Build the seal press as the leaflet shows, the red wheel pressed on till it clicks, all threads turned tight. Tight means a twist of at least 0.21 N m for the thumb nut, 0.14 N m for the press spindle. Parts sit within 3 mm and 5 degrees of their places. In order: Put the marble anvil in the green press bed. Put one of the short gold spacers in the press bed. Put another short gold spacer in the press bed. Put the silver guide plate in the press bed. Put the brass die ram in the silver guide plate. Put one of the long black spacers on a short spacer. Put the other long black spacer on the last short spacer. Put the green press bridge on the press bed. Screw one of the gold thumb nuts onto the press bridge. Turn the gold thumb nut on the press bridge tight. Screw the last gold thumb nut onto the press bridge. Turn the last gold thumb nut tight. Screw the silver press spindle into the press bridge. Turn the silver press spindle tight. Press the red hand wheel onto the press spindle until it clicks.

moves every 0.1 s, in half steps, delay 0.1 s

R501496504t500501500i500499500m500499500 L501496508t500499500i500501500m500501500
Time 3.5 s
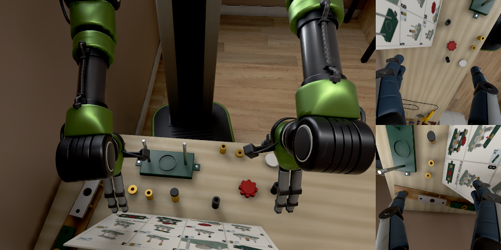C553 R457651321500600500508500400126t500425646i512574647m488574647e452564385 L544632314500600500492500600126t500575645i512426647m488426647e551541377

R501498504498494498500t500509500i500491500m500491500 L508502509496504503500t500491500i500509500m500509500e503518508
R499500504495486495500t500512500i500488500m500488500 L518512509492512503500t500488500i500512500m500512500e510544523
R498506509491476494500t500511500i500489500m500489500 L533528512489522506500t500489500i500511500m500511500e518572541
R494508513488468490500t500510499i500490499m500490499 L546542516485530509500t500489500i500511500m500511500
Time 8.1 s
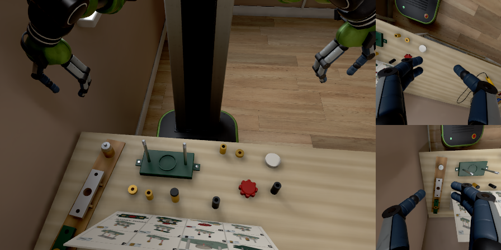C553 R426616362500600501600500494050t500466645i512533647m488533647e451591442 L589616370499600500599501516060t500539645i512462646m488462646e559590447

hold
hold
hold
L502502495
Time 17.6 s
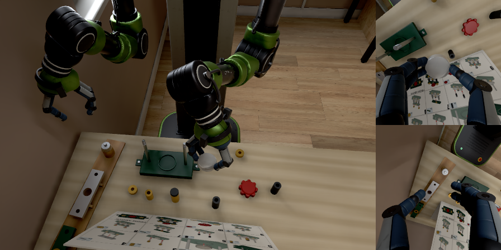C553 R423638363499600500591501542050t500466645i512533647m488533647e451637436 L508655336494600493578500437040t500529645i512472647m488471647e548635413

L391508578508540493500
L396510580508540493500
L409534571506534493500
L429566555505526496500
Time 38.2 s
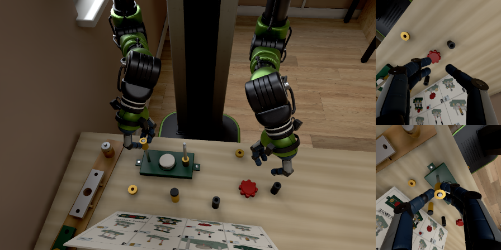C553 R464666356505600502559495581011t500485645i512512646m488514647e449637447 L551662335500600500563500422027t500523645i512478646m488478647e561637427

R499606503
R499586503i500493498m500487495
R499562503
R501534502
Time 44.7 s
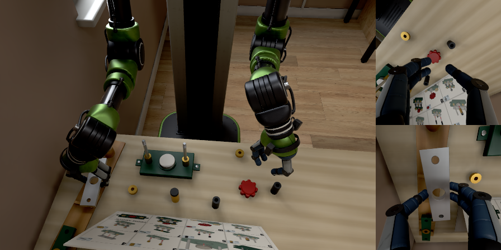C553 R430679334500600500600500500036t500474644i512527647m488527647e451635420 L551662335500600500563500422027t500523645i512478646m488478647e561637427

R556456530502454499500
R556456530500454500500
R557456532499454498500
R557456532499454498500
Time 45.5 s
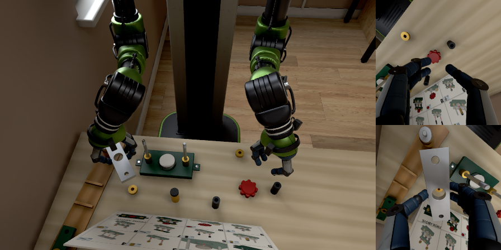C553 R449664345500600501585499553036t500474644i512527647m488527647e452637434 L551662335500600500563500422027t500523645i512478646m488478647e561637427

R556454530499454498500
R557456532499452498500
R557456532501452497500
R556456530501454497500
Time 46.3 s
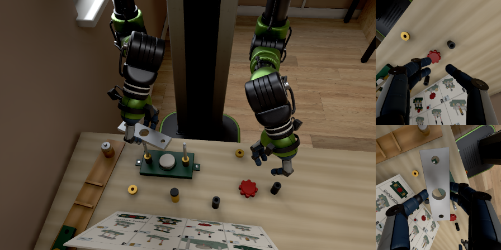C553 R469650355500600502543498590036t500474644i512527647m488527647e451637440 L551663335500600500563500422027t500523645i512478646m488478647e561637427

R554506531499454498500
R549534528500458500500
R536552521502470499500
R520556514
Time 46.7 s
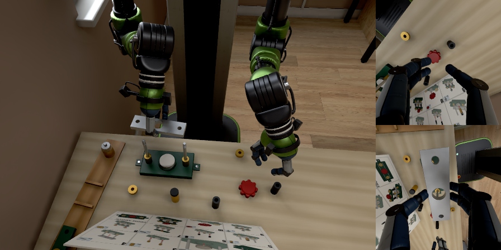C553 R478650360500600502518498598036t500474644i512527647m488527647e450637444 L551662335500600500563500422027t500523645i512478646m488478647e561637427

R507540508499494498500
R503520503499498498500
hold
hold
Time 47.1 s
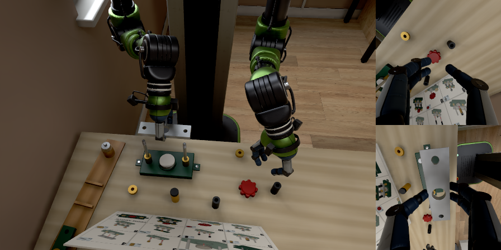C553 R481658362500600502510498599036t500474644i512527647m488527647e447636449 L551663335500600500563500422027t500523645i512478646m488478647e561637427

hold
R497500486
R495502470498498501500
R494506462
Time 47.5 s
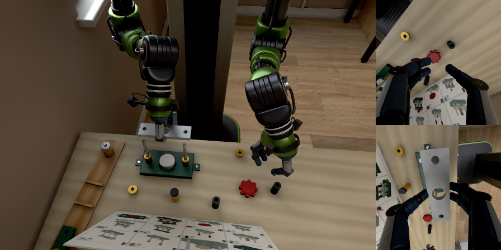C553 R480658360500600502510497599036t500474644i512527647m488527647e447637448 L551662335500600500563500422027t500523645i512478646m488478647e561637427

R494508466
R497508480
R499508492
R500508500
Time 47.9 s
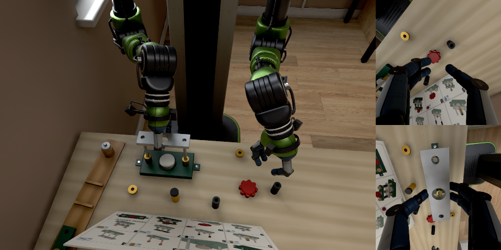C553 R480660355500600502509498600036t500474644i512527647m488527647e450637444 L551663335500600500563500422027t500523645i512478646m488478647e561637427

R501508502
R499510503
R501508502
R499506503
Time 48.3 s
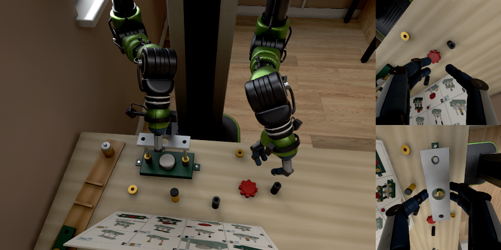C553 R480661355500600502509498600036t500474644i512527647m488527647e449637445 L551662335500600500563500422027t500523645i512478646m488478647e561637427

hold
hold
hold
R501514502t500524491i500477492m500477492
R501528502
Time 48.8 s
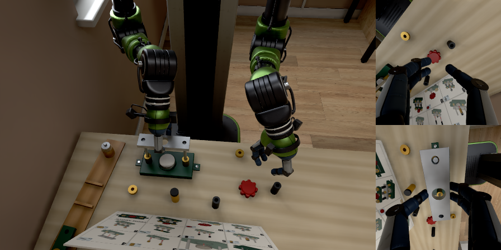C553 R480662355500600502509498600036t500474644i512527647m488527647e449637445 L551662335500600500563500422027t500523645i512478646m488478647e561637427

R501528502
hold
hold
hold
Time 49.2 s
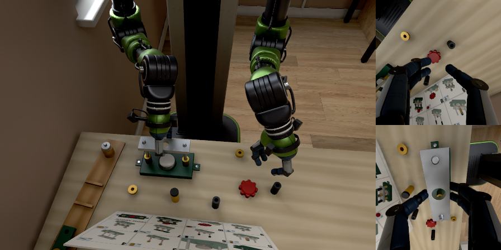C553 R480666355500600502509498600036t500474645i512527647m488527647e449637447 L551662335500600500563500422027t500523645i512478646m488478647e561637427

R501520502
R501546502
R499570503
R499578503
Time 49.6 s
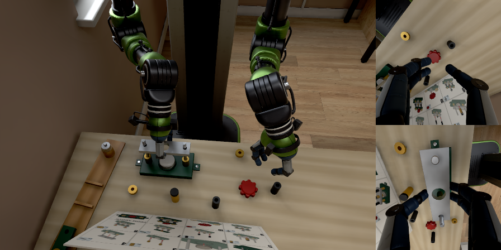C553 R480671355500600502509498600036t500474645i512527647m488527647e448637447 L551662335500600500563500422027t500523645i512478646m488478647e561637427

R499568503
R501552502
R501528502
hold
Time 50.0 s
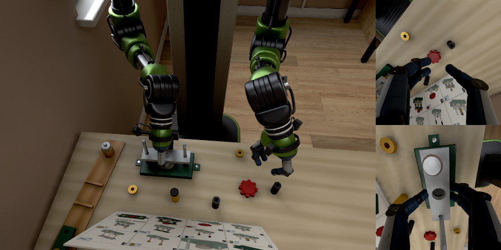C553 R480682355500600502509498600036t500474645i512527647m488527647e447636450 L551662335500600500563500422027t500523645i512478646m488478647e561637427

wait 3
Rt500513497i500488497m500488497
Rt500500501i500499500m500499500
R498496501t500499500i500501500m500501500
R500492500t500498500i500503500m500503500
R500472496t500497499i500504500m500504500
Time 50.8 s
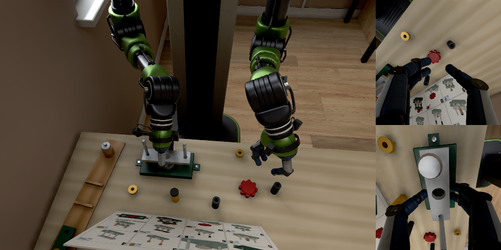C553 R480683355500600502509498600040t500472645i512528647m488528647e447636450 L551663335500600500563500422027t500523645i512478646m488478647e561637427

R504454483500502500500t500495500i500505500m500505500
R513452450498506501500i500503500m500503500
R520464413498512501500
R526480388498516501500
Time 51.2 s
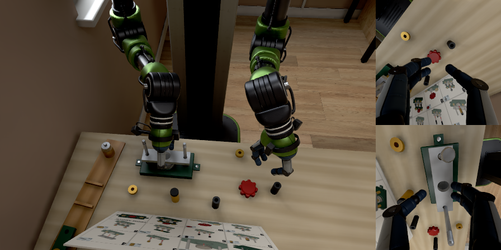C553 R481677350500600501511499599049t500467645i512533647m488533647e449637446 L551662335500600500563500422027t500523645i512478646m488478647e561637427

R527490381498518501500
R524504395498516501500
R519516416497512499500
R511524451
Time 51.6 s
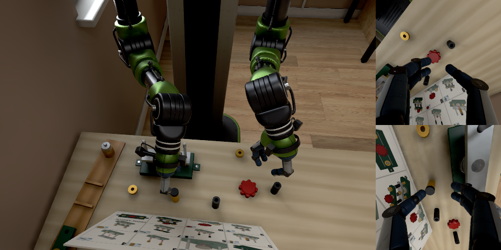C553 R486676330500600501521499598049t500467645i512533647m488533647e457636427 L551663335500600500563500422027t500523645i512478646m488478647e561637427

R505524479
R501516497498502501500
hold
R499502503
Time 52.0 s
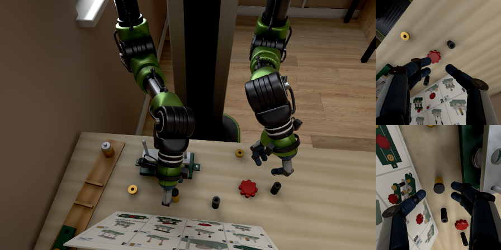C553 R487679326500600500523500597049t500467645i512533647m488533647e459635422 L551662335500600500563500422027t500523645i512478646m488478647e561637427

hold
hold
R500512500
R500524500
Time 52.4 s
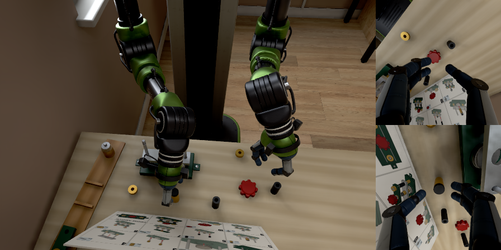C553 R487680326500600500523500597049t500467645i512533647m488533647e459635422 L551663335500600500563500422027t500523645i512478646m488478647e561637427

R500532500
R498530501
R499520503
hold
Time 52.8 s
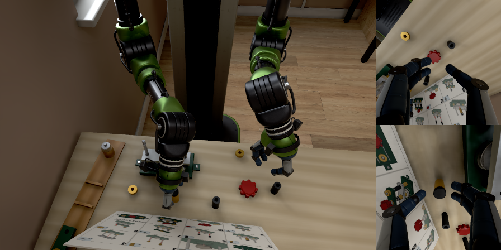C553 R487685325500600500523500597049t500467645i512533647m488533647e459635422 L551663335500600500563500422027t500523645i512478646m488478647e561637427

hold
hold
R499500503t500504500i500496500m500495500
R499502503t500505500i500495500
Ri500495500m500495500
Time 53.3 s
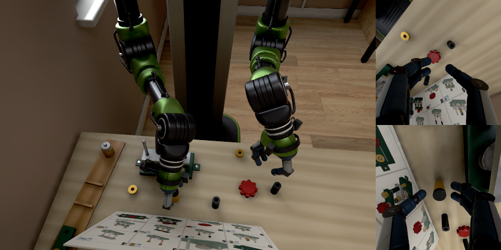C553 R487686326500600500523500597046t500468645i512531647m488531647e458635423 L551663335500600500563500422027t500523645i512478646m488478647e561637427

Rt500505500i500495500m500494500
Rt500505500i500495500m500494500
Ri500495500m500494500
Rt500504500i500495500m500494500
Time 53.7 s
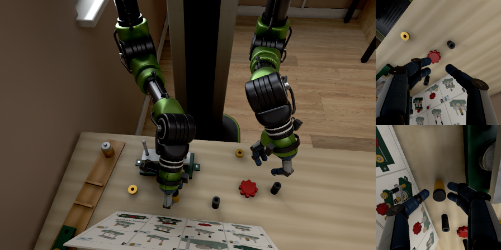C553 R487686326500600500523500597034t500474645i512525647m488524647e458635423 L551663335500600500563500422027t500523645i512478646m488478647e561637427

Rt500504500i500495500m500494500
Rt500504500i500495500m500494500
Rt500504500i500495500m500494500
Rt500504501i500495500m500499500
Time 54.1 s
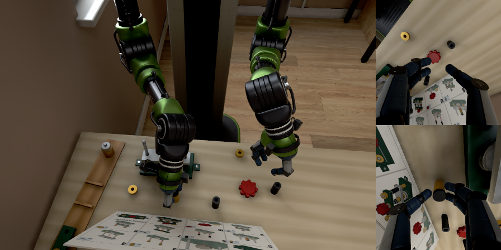C553 R487686326500600500523500597023t500479645i512520647m488518647e458635423 L551663335500600500563500422027t500523645i512478646m488478647e561637427

Rt500504501i500495500
Rt500499500i500495500
R499496503i500494499
R498472507t500506498i500497499m500495498
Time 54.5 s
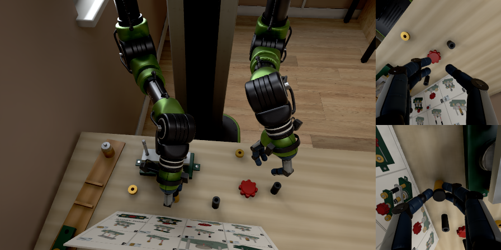C553 R487686326500600500523500597020t500480646i512515647m488519647e458635423 L551663335500600500563500422027t500523645i512478646m488478647e561637427

R496446517t500513496i500494497m500491497
R489422545502498499500t500515495i500493496m500489496
R484414577i500492497m500488496
R478418605504500499500t500511496i500493497
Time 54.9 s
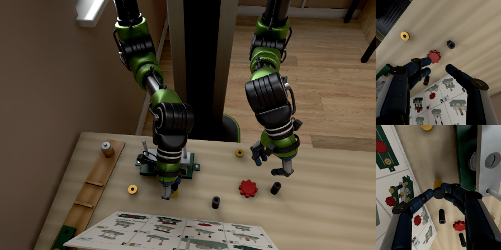C553 R485677330500600500523500597015t500483645i512512646m488518647e458635425 L551663335500600500563500422027t500523645i512478646m488478647e561637427

R474430617506500498500t500512495i500492497m500487495
R474452612506500500500t500514495i500491497m500486495
R477474598506500500500t500515494i500490496m500484494
R486500565
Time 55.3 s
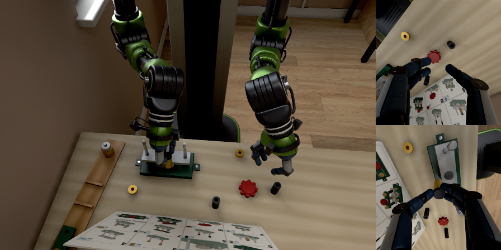C553 R481666349501600502523497597014t500484645i512512646m488518647e452637438 L551662335500600500563500422027t500523645i512478646m488478647e561637427

R493514533
R498516511
hold
hold
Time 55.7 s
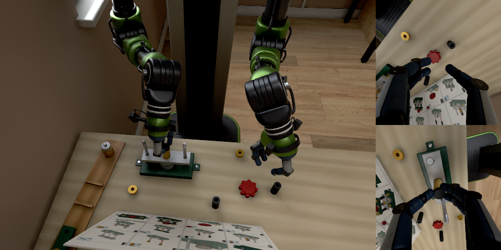C553 R480668354501600504523496597014t500484645i512512645m488518647e449637445 L551663335500600500563500422027t500523645i512478646m488478647e561637427

hold
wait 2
R502498499501500497500
R503500497500500496500
R504502499
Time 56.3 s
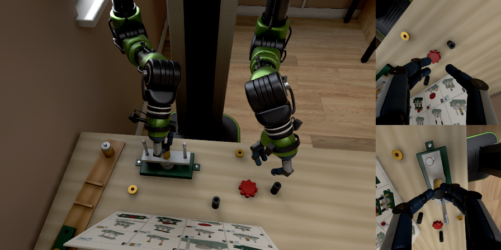C553 R480669354501600504523495597014t500484645i512512645m488518647e449637445 L551662335500600500563500422027t500523645i512478646m488478647e561637427

R502502499
R501504502499500498500i500492497
R501506502
R501508502
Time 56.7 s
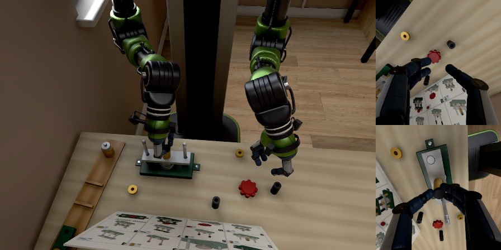C553 R480669354503600504523495597014t500484645i512511645m488518647e449637445 L551662335500600500563500422027t500523645i512478646m488478647e561637427

R501506502
hold
R501500502
hold
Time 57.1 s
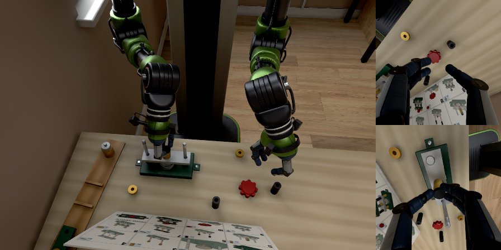C553 R480671354503600504523495597014t500484645i512511645m488518647e449637445 L551662335500600500563500422027t500523645i512478646m488478647e561637427

hold
R501514502
R501528502
R501536502
R501530502
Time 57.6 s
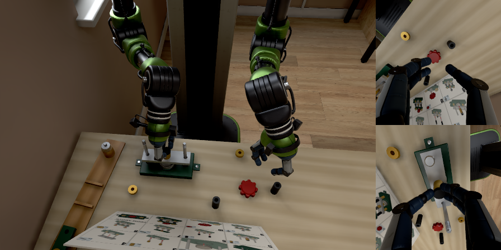C553 R480674354503600505523495597014t500484645i512511645m488518647e449637446 L551662335500600500563500422027t500523645i512478646m488478647e561637427

hold
R503512501
R503512501
hold
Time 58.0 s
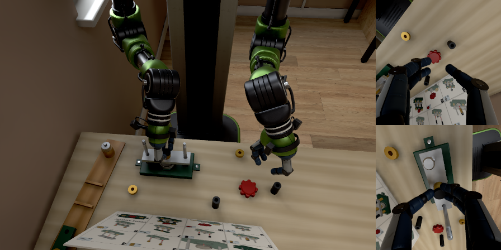C553 R480675354503600504523495597014t500484645i512512645m488518647e449637446 L551662335500600500563500422027t500523645i512478646m488478647e561637427

hold
R503506503501500502500m500483494
R501500504501500504500
R501496502500500504500
R501494502500500504500
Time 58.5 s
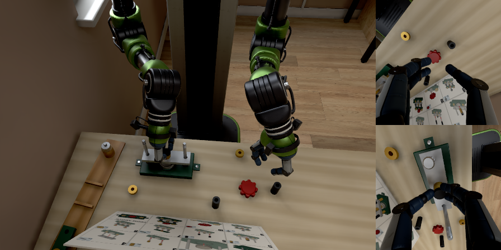C553 R480675354502600504523495597014t500484644i512512645m488518647e449637446 L551663335500600500563500422027t500523645i512478646m488478647e561637427

hold
hold
hold
R501496502
hold
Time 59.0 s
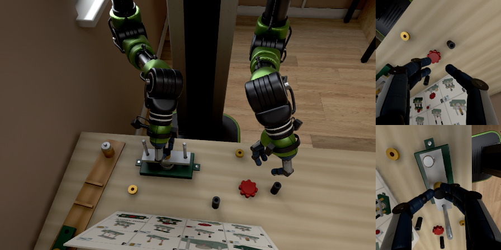C553 R480675354500600504523496597014t500484645i512512645m488518647e449637446 L551662335500600500563500422027t500523645i512478646m488478647e561637427

hold
R501500502i500493498m500482493
R501504502
R501506502
R501506502
R501506502
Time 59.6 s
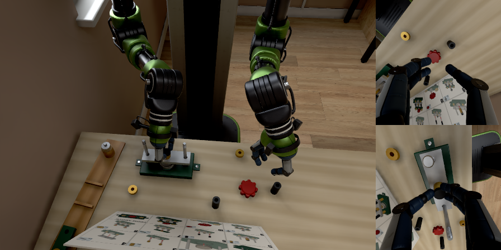C553 R480675354500600504523496597014t500484645i512512646m488518647e449637446 L551662335500600500563500422027t500523645i512478646m488478647e561637427

R501508502
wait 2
R501504502t500510496i500494498m500486495 L512516498498504501500t500502501i500498501m500498500
R501500502t500504499i500498500m500495499 L527538492500508500500
R501498502t500499500i500501500m500501500 L544564487500512500500i500498500
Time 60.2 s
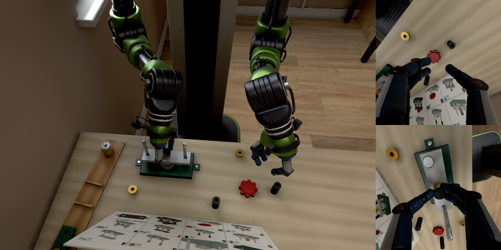C553 R480675354500600504523496597014t500484645i512512646m488518647e449637446 L552663335500600500562500422028t500523645i512478646m488478647e561637427

R501496502t500498500i500502500m500502500 L554580484500516500500t500501500
R501496502t500497500i500504500m500503500 L552580485498516501500
R499490503t500496500i500505500m500504500 L544568487497514499500
R496470501t500493500i500511500m500505499 L529548493
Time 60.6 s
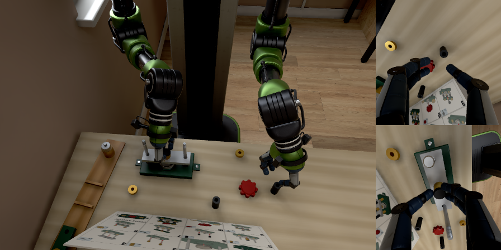C553 R480675354500600504523496597019t500482645i512514646m488521647e449637446 L560675332499600500556501417031t500525646i512476647m488476647e561637431

R485448499500502500500t500495500m500503499 L515532499
R461428493498506501500 L504516500
R434418489499512503500i500502500 L501508502500500500500
R413414486496516501500
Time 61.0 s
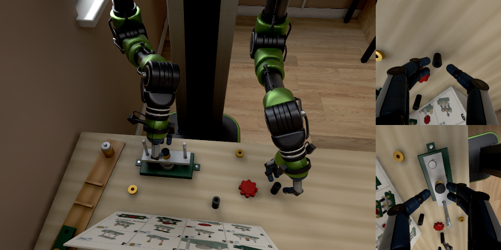C553 R478668354500600504524496597032t500476645i512524646m488524646e450637445 L564682331500600500553500415031t500525646i512476647m488476647e561637432

R404416485498518501500 L498498501
R400418484498520501500
R400420484499520503500
R401420482497518503500
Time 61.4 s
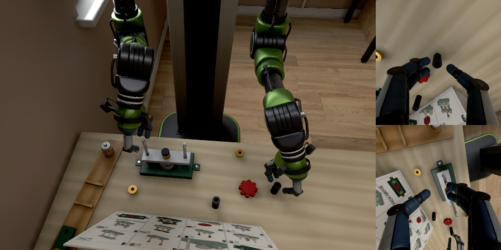C553 R462653351501600502534498594032t500476645i512524646m488524646e451637441 L563683331500600500553500415031t500525646i512476647m488476647e561637432

R406422484497518503500
R420434487496514501500
R441450492498512501500
R466472496
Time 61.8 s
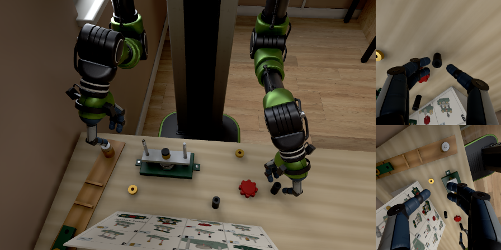C553 R446640347500600501544499590032t500476645i512524646m488524646e452637431 L563683331500600500553500415031t500525646i512476647m488476647e561637432

hold
R496496501
hold
hold
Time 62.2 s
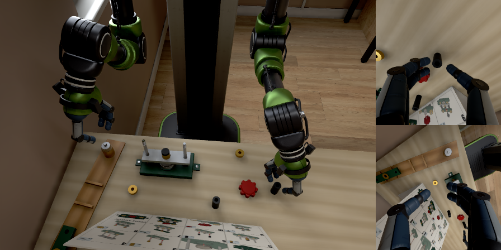C553 R441637346500600500546500589032t500476645i512524646m488524646e451636428 L563682331500600500553500415031t500525646i512476647m488476647e561637432

L501512504
L501524504
L501532504
L501528502
L501518502
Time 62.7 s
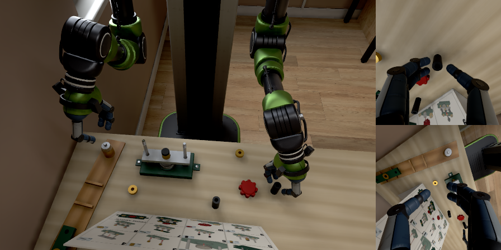C553 R441637346500600500546500589032t500476645i512524646m488524646e451636428 L563686331500600500553500415031t500525646i512476647m488476647e561637432

hold
hold
hold
L499500503t500495500i500504500m500505500
L499502503i500505500
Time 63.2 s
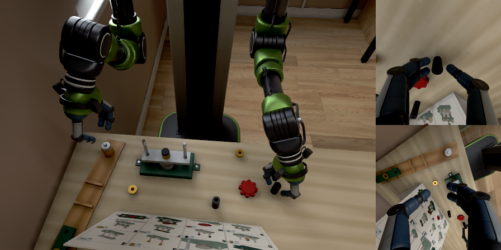C553 R441637346500600500546500589032t500476645i512524646m488524646e451636428 L564688331500600500553500415031t500525646i512476647m488476647e561637433

Lt500495500m500506500
Lt500495500i500505500m500506500
Lt500495500i500505500m500506500
Lt500495500i500505500m500506500
